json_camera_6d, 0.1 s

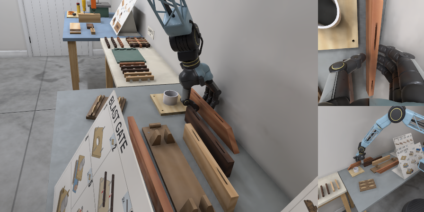R 166 -10 943, 30 75 59, 90 -42 8, 28, tips 0 -26 175, 30 25 178, 0 25 178, -30 25 178. Camera 1305, 8 -86 -50
{"arm": {"position": [0.166, -0.010, 0.943], "rotation": [-0.312, -0.504, 0.805, 0.902, -0.424, 0.084], "gripper": 0.028, "thumb": [0.000, -0.026, 0.175], "index": [0.030, 0.025, 0.178], "middle": [0.000, 0.025, 0.178], "ring": [-0.030, 0.025, 0.178]}}

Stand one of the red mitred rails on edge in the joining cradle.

{"arm": {"position": [0.165, -0.010, 0.943], "rotation": [-0.312, -0.504, 0.805, 0.902, -0.424, 0.084], "gripper": 0.025, "thumb": [0.000, -0.024, 0.175], "index": [0.030, 0.022, 0.178], "middle": [0.000, 0.022, 0.178], "ring": [-0.030, 0.022, 0.178]}}
